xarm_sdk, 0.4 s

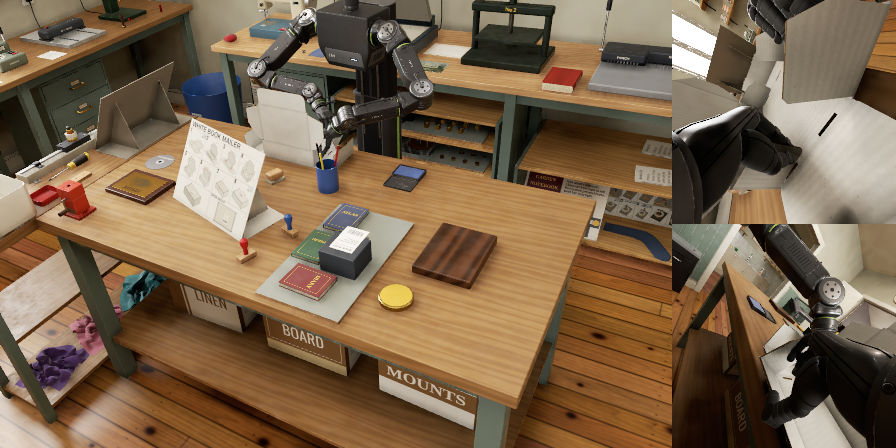R 367 111 46, 20 38 -90, 44 79 43, 31, tips 16 9 91, 13 67 91, 5 37 62, -8 34 56, -18 33 50. L 505 153 25, 33 -5 -94, -7 99 -8, 0, tips 12 -33 104, 17 -43 106, 3 -42 104, -10 -41 102, -22 -40 91. Base. Camera 2039 1520 1155, -62 -53 -58, -61 79 -7
right.set_servo_cartesian([366.7, 110.7, 45.5, 154.7, -0.3, 151.2])
right.set_gripper_position(323)
right.move_thumb(15.8, 8.9, 91.4)
right.move_index(13.1, 67.5, 91.3)
right.move_middle(5.0, 36.7, 62.5)
right.move_ring(-8.3, 33.8, 55.7)
right.move_little(-18.0, 33.2, 50.4)
left.set_servo_cartesian([505.1, 152.5, 24.5, -175.0, 18.7, -174.1])
left.set_gripper_position(0)
left.move_thumb(11.5, -32.7, 103.7)
left.move_index(17.4, -42.7, 105.6)
left.move_middle(3.3, -42.1, 103.7)
left.move_ring(-9.9, -41.1, 101.6)
left.move_little(-22.0, -40.2, 91.4)
base.move(0.0, 0.0, 0.0)

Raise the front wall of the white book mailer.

right.set_servo_cartesian([402.5, 114.8, 71.0, 144.8, -0.1, 155.9])
right.set_gripper_position(253)
right.move_thumb(6.4, 15.3, 88.2)
right.move_index(13.2, 67.6, 91.3)
right.move_middle(5.0, 36.7, 62.6)
right.move_ring(-8.4, 33.9, 55.2)
right.move_little(-17.5, 33.0, 49.7)
left.set_servo_cartesian([502.2, 151.2, 21.6, -175.0, 18.1, -174.3])
left.move_thumb(16.9, -60.7, 89.3)
left.move_index(15.0, -16.7, 90.7)
left.move_middle(3.8, -37.1, 101.3)
left.move_ring(-10.4, -39.2, 100.3)
left.move_little(-20.6, -39.1, 91.0)
